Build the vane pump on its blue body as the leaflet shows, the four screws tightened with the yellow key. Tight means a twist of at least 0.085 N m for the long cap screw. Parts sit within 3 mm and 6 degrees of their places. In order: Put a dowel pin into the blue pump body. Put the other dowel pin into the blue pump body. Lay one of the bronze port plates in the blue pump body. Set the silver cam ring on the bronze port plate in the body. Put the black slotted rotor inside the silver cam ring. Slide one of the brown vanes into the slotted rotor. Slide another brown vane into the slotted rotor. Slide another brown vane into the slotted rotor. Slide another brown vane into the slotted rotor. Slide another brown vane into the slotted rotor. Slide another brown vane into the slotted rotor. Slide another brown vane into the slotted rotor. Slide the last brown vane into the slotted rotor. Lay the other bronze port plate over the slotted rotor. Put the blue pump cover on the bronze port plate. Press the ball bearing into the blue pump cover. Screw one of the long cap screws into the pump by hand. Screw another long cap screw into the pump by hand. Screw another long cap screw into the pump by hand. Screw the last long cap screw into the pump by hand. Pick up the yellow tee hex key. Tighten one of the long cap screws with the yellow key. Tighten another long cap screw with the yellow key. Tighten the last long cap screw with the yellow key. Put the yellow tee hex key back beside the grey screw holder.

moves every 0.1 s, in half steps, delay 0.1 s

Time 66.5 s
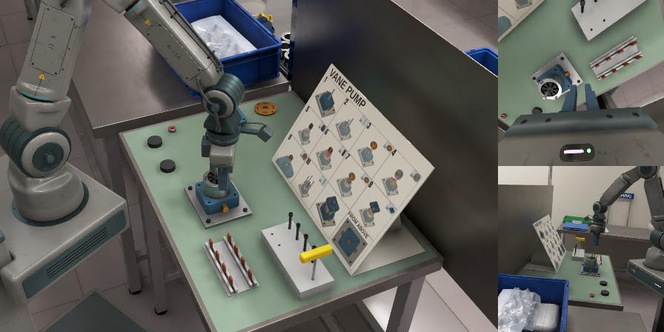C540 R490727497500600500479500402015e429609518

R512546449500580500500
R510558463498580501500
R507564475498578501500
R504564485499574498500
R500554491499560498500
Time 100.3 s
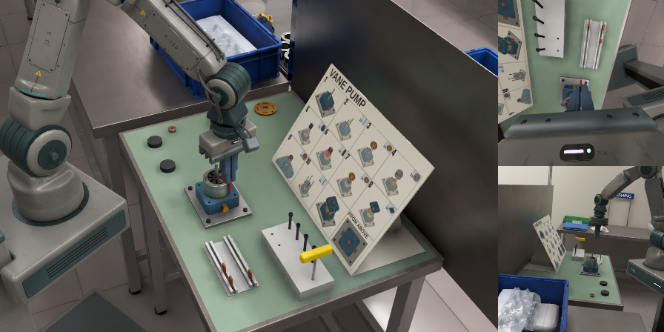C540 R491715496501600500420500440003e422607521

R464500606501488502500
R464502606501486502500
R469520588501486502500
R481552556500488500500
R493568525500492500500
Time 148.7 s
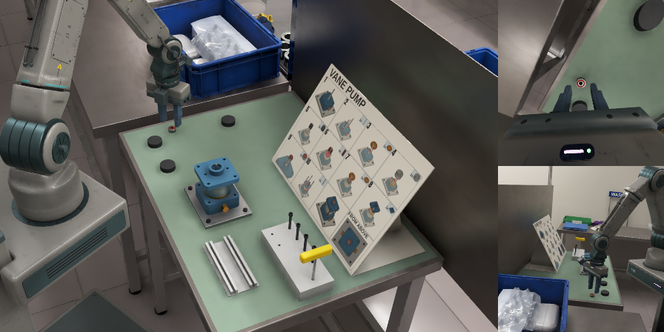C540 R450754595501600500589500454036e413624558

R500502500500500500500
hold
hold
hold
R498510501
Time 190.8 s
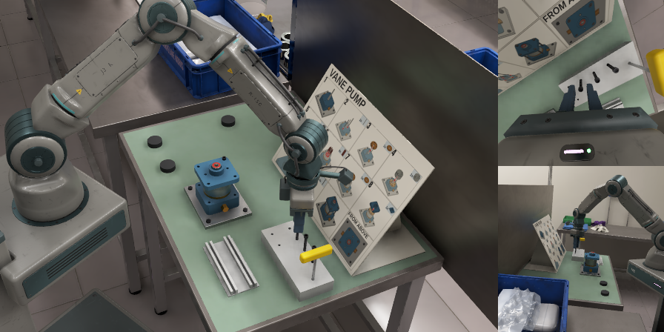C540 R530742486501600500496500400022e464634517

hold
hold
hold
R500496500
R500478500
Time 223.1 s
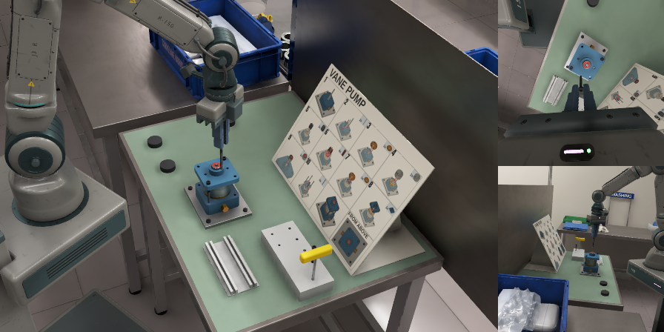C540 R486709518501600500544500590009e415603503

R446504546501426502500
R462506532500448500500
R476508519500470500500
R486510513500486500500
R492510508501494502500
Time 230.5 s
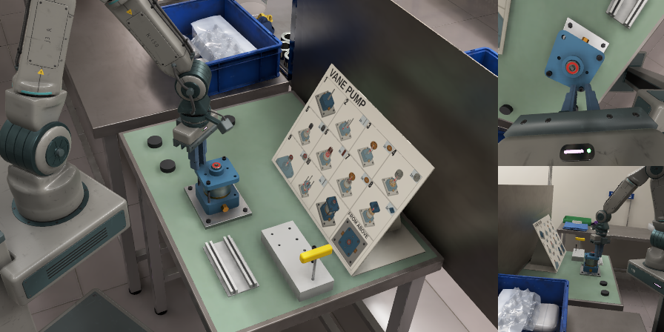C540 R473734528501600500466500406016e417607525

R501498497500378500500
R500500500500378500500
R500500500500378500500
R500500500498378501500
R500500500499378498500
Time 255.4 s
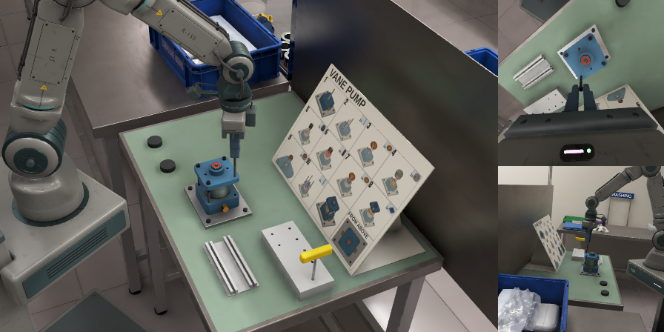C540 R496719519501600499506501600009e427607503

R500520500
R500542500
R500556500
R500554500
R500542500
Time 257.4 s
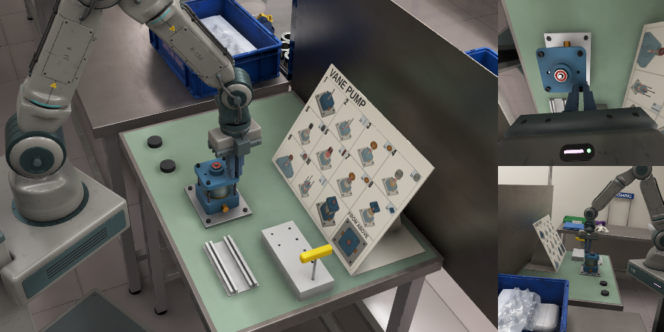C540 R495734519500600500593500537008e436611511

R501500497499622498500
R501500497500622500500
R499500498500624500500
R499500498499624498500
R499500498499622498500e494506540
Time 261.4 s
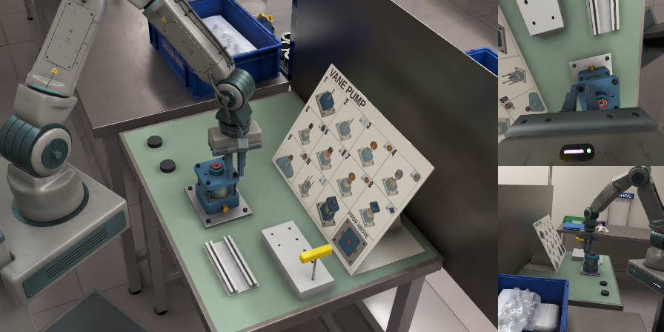C540 R495734519501600500413501450015e431617537

R500500500500378500500
R499500498498378501500
R500500500498378501500
R500500500500378500500
R500500500501378502500
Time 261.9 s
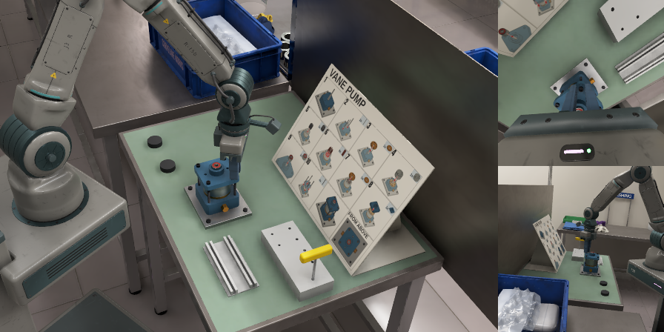C540 R496734519501600499507499400015e433613525

R500498500500378500500
R500500500500378500500
R497500499500378500500
R500500500500378500500e505496476
R500500500500378500500
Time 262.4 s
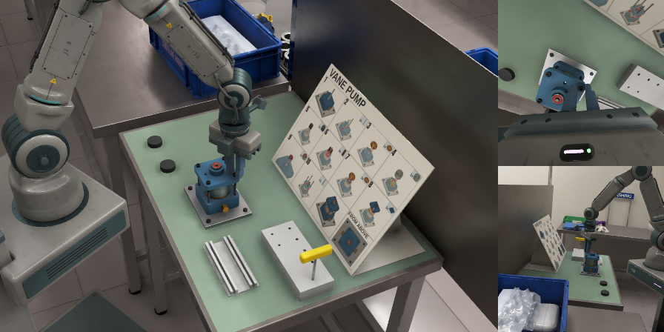C540 R495734519501600500593499463015e434611517

R500500500500378500500
R499500498500378500500
R500498500500378500500
R500498500500378500500
R500500500500378500500
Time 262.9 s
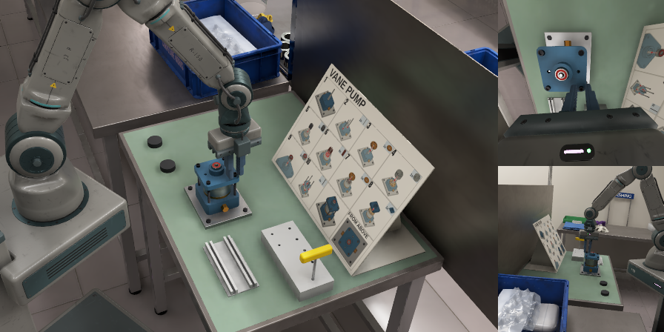C540 R495734519501600500581499558015e435611511

R500500500500378500500
R500500500500386500500
R500500500500426500500
hold
R500500500500496500500
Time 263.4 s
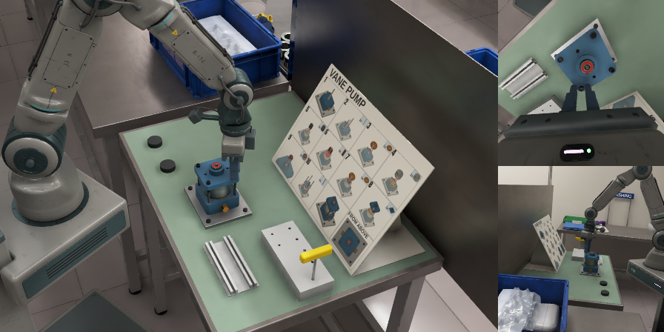C540 R495734519501600500506500600015e437611504

R500500500
R500500500500508500493
R500500500500550500500
R500500500500596500500
R500500500500618500497
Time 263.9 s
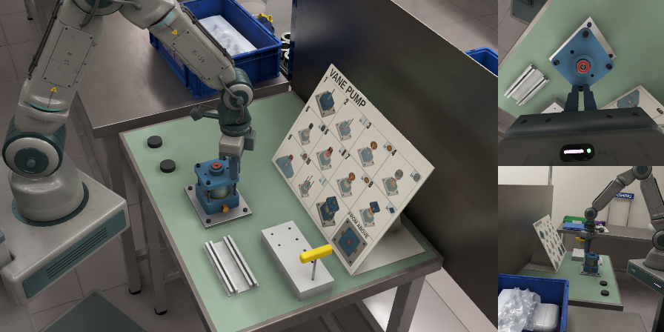C540 R495734519501600500540500592009e436611506

R500500500500622500500e493500534
R500500500500624500500
R499500498500624500500
R499500498500622500500
R499500498500622500500
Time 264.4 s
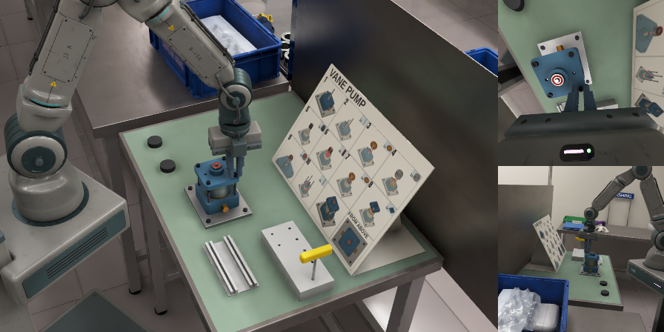C540 R495734519501600500600499504009e435611514

R499500498500622500500
R499500498500622500500
R497500499500622500500
R497500499500622500500e494508540
R497500499501622502500
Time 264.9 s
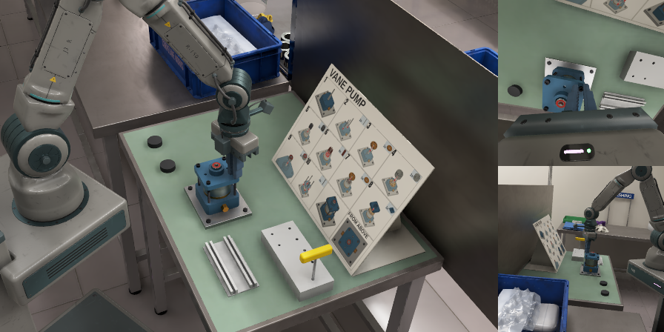C540 R495734519502600500547500412009e433612522

R497500499501622502500
R497500499501624502500
R497500499501624502500
R497500499501622502500
R497500499499622503500
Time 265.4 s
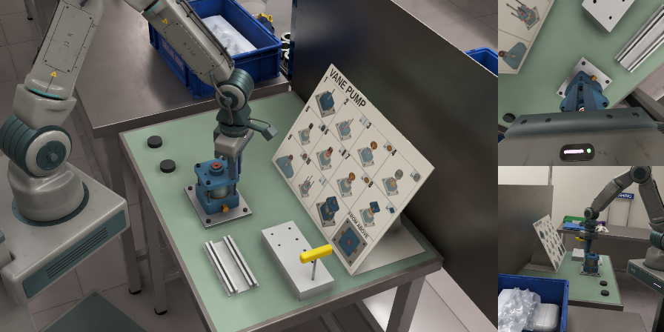C540 R495734519501600500450501413009e432614530

R497500499499622503500e495522553
R497500499500622500500
R497500499500622500500
R497500499501622502500
R497500499501622502500
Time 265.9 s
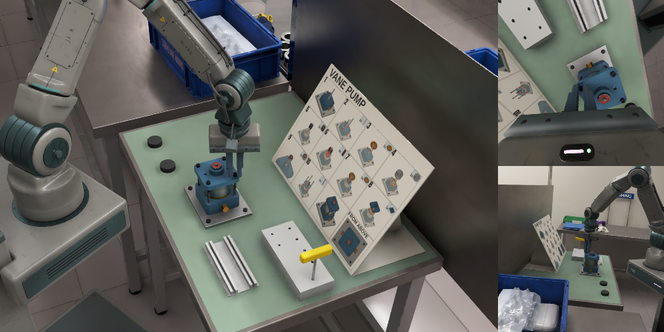C540 R495734519501600500402501518009e431621545

R497500499500622500500e496540561
R497500499498622501500
R497500499499614503500
R497500499501574502500
hold
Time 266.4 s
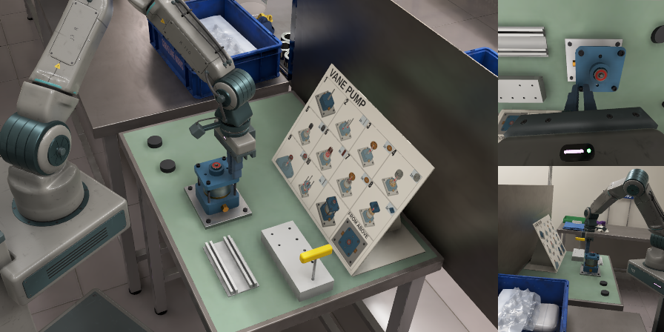C540 R495734519501600500460500592009e430630558

hold
hold
R497500499498450501507
R497500499498400501500
R497500499500376500500
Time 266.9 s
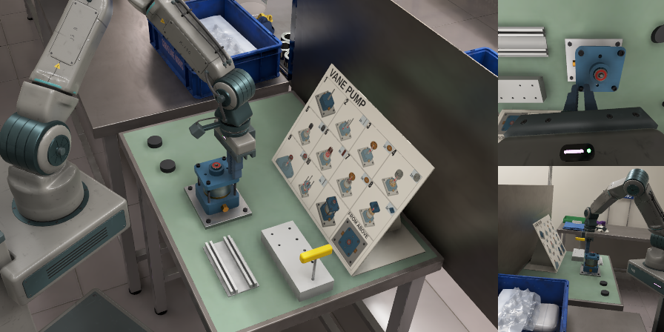C540 R495734519501600500433501574016e430627554

R502500499500376500500
R500500500500378500500
R500498500500378500500
R500498500500376500500e503476453
R502500499499376498500
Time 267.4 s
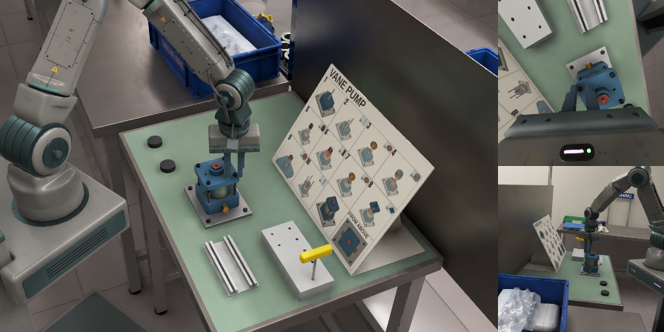C540 R495734519501600500402501482016e431619542

R501500502500378500500
R500500500500378500500
R500500500500378500500
R500500500500378500500
R500498500500378500500
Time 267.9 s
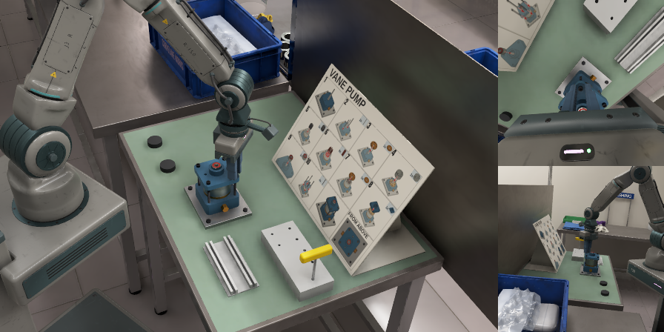C540 R495734519501600500485500401016e433614527

R500500500500378500500
R500500500500378500500
R500500500500378500500
R500500500500378500500
R500500500500378500500e503496477
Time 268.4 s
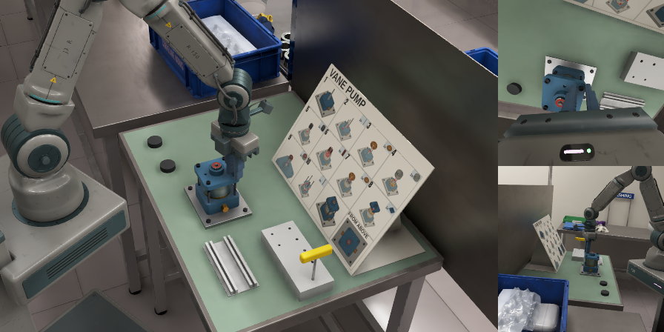C540 R495734519501600500575500434016e434612519

R500500500500378500500
R500500500500378500500
R502500499500378500500
R500500500500378500500
R500500500500378500500
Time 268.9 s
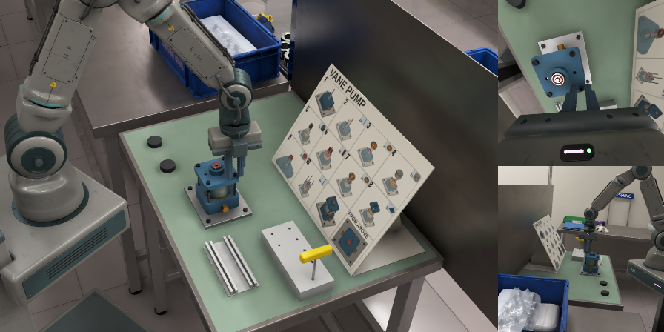C540 R495734519500600500587500549016e436611511

R500498500500378500500
R500498500500378500500
R500500500500386500500
R500500500500428500500
R500500500502472499500
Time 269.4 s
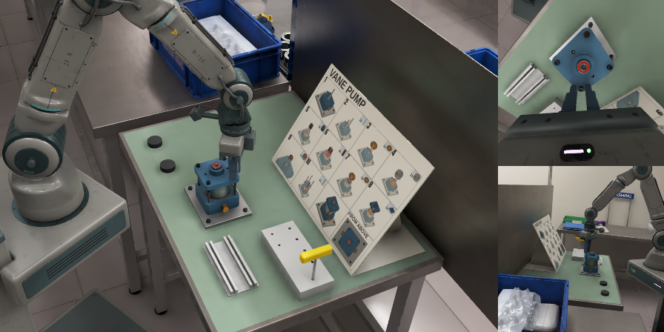C540 R495734519501600499511500599016e437611505

R500500500
hold
R500500500500510500492
R500500500500550500500
R499500498500596500500
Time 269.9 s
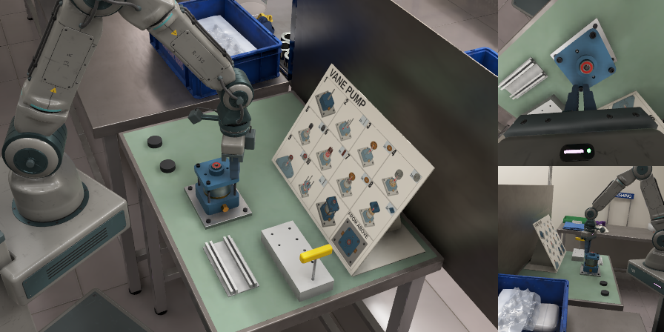C540 R495734519501600500512500599008e437611504

R499500498500618500497
R500500500500622500500e496500535
R500500500501622502500
R500500500501624502500
R500500500500624500500
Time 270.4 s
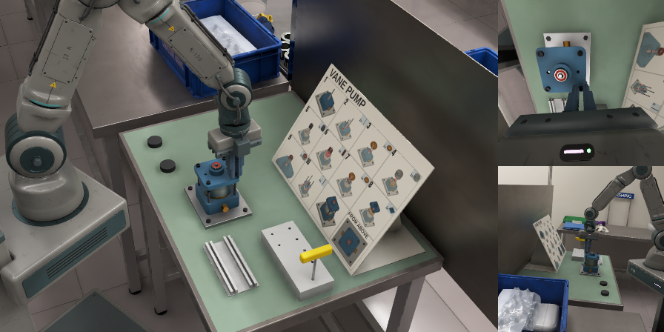C540 R495734519501600501597499526008e435611512

R499500498498622501500
R499500498500622500500
R499500498500622500500
R499500498500622500500
R499500498501622502500e495508539
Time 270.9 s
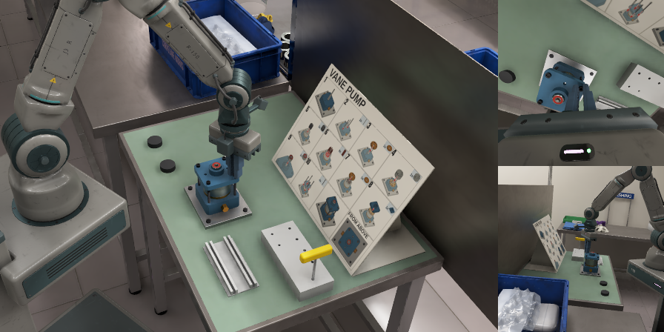C540 R495734519501600500566499425008e434612520

R499500498501622502500
R500500500498622501500
R500500500498622501500
R500500500500622500500
R500500500500624500500
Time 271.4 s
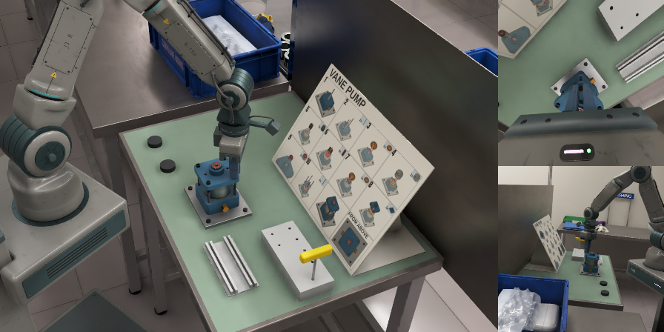C540 R495734519501600500471500404008e433614528

R500500500500624500500
R500500500500622500500
R500500500500622500500e494524551
R500500500500622500500
R500500500500622500500
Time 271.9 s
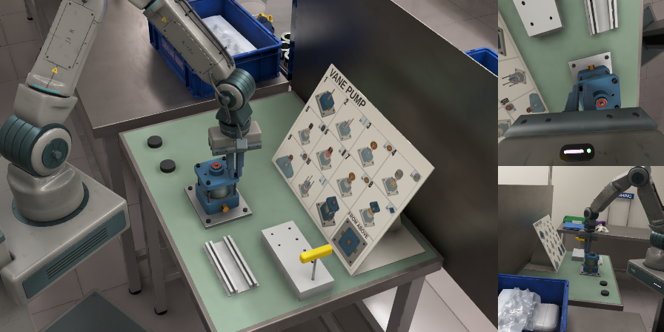C540 R495734519500600500400500496008e431620543

R500500500500622500500e496532556
R500500500500622500500
R500500500500622500500
R500500500500614500500
R500500500500572500500
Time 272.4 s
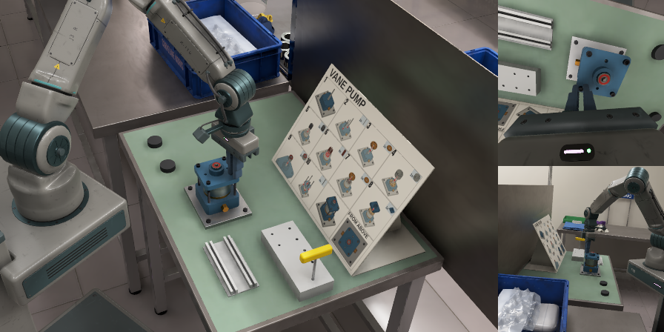C540 R495734519501600500451500587008e430629556

R500500500500528500500
hold
hold
R500500500500448500508e499486483
R500500500500400500500
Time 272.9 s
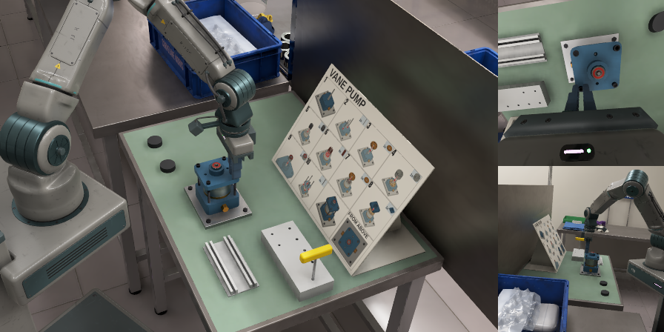C540 R495734519501600500459500591008e430630558

R499500498499378498500
R499500498499378498500
R500500500500378500500
R500500500500378500500
R500498500500376500500
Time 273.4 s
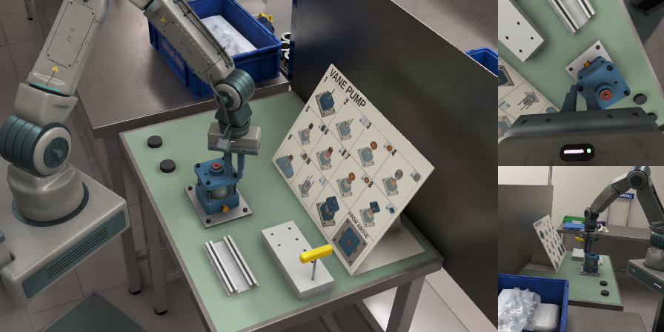C540 R495735519501600500400501505016e431621545

R500498500500376500500
R500500500500378500500
R500500500499378498500e505484463
R500500500499378498500
R500500500500378500500
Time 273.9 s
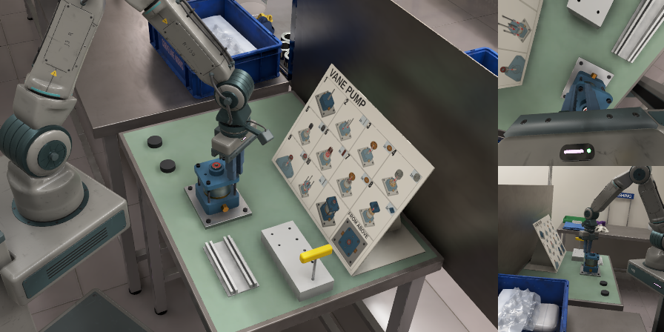C540 R495734519501600500453501412016e432615532

R499500498498378501500
R500498500500378500500
R498500501500378500500
R502500499500378500500
R500500500500378500500
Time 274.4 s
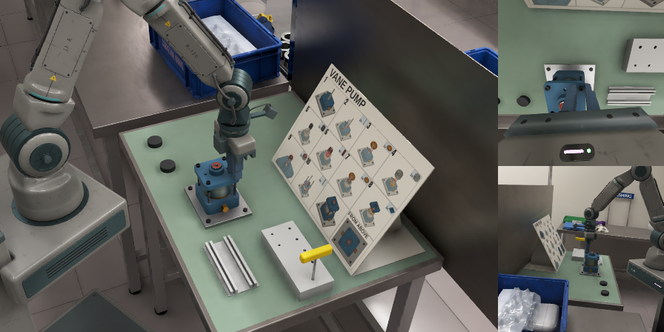C540 R495734519501600500567499426016e434612520

R500500500500378500500
R500500500500378500500
R500500500500378500500
R500500500500378500500
R500500500500378500500e502500479
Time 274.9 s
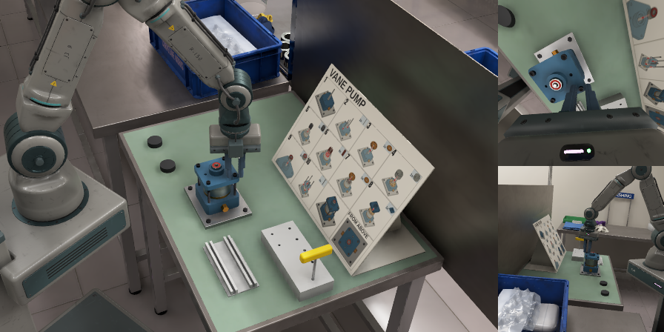C540 R495734519501600500598499518016e436611513

R500500500500378500500
R500500500500378500500
R499498498500378500500
R500500500500386500500
R500500500500426500500
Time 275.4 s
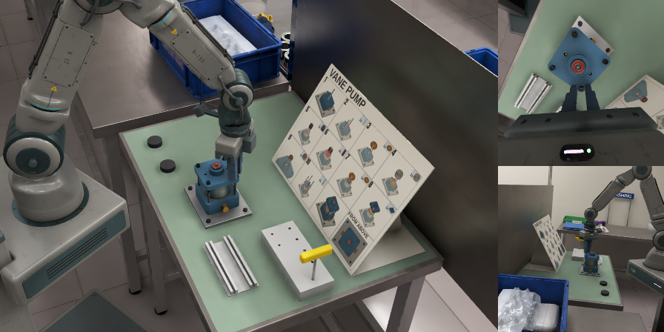C540 R495734519501600500528500596016e437611507

hold
hold
hold
R500500500500550500492
R500500500500600500500
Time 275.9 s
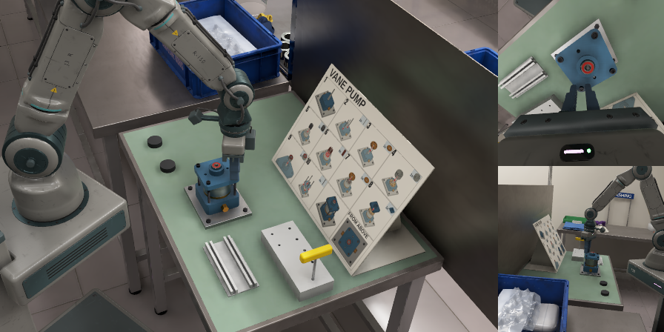C540 R495734519501600500519500598009e437611505

R500500500500622500500
R500500500500622500500
R500500500500622500497
R500500500500624500504
R499500498500624500500
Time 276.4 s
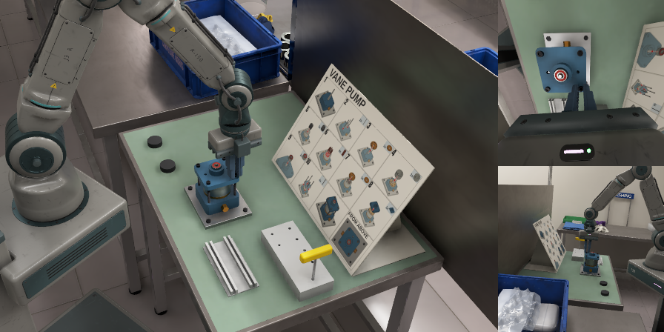C540 R495734519501600500597499526009e436611512

R499500498500622500500e492502536
R499500498498622501500
R499500498498622501500
R499500498500622500500
R499500498500622500500
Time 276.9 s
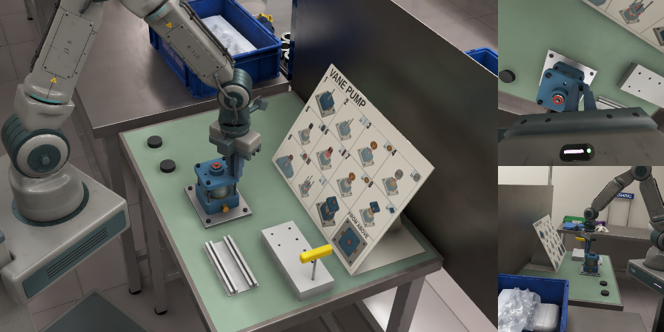C540 R495734519501600500566499425009e434612520

R499500498500622500500
R499500498500622500500
R500500500500622500500
R500500500501624502500e496514545
R500500500501624502500
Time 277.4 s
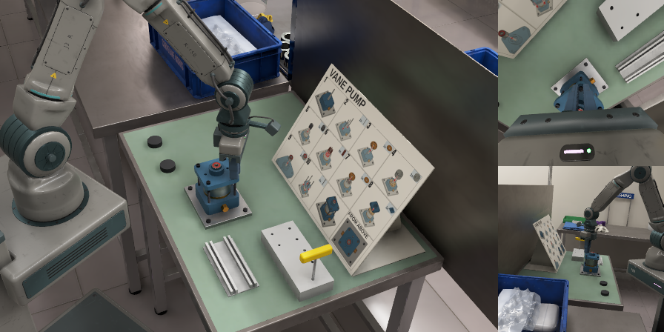C540 R495735519501600500471500404009e433614528

R500500500500622500500
R499500498500622500500
R499500498500622500500
R498500501500622500500e494526555
R498500501500622500506
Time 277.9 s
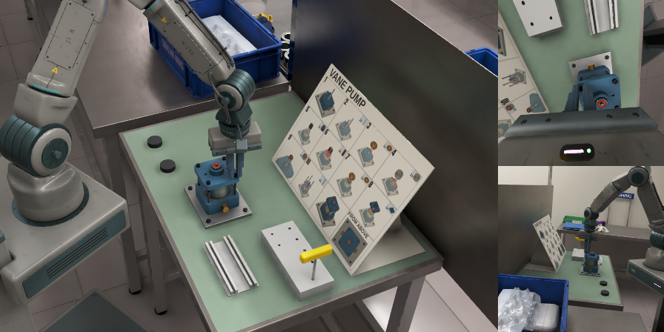C540 R495734519501600500400501496008e431620543

R500500500500622500500
R500500500501622502500
R500500500501622502500
R500500500500614500500e497542552
R500500500499572498500
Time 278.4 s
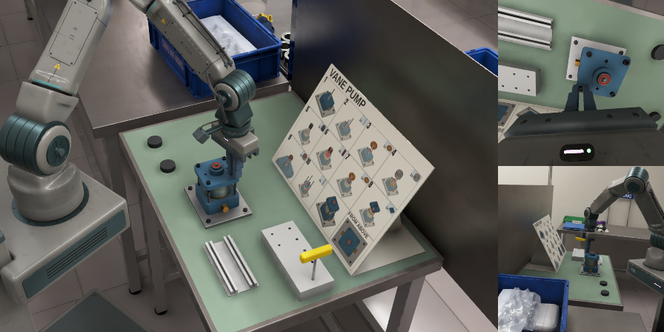C540 R495735519500600501443500582008e431627553

R500500500498528501500
R500500500500504500500
hold
hold
R500500500500500500510
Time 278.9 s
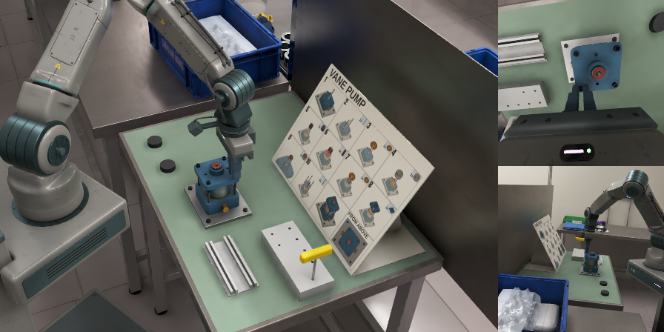C540 R495734519501600500462500592008e430631558

R500500500500500500508
hold
hold
R500498500
R500478500
R502458495500496500540
